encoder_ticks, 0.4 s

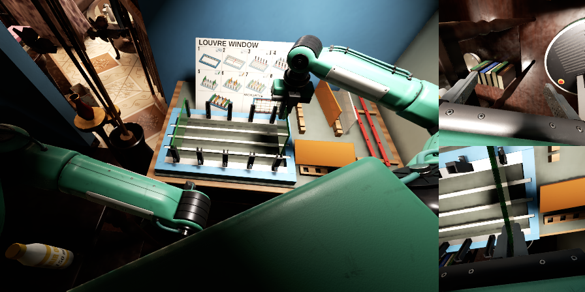R joints 34 70 -36 116 78 -98 67, 467 -412 205, -5 3 -100, -49 -87 0, 6. L joints 77 4 -120 123 -111 100 -97, 298 65 90, 16 46 -87, -66 -61 -44, 110. Torso joints 793. Base. Head -24 56. Camera 121 -32 712, 52 -22 -83, -40 -92 0
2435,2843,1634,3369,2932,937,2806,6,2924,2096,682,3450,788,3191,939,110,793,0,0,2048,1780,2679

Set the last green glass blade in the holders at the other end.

2421,2837,1626,3358,2912,958,2798,0,2923,2096,682,3450,787,3191,940,110,793,0,0,2048,1780,2679
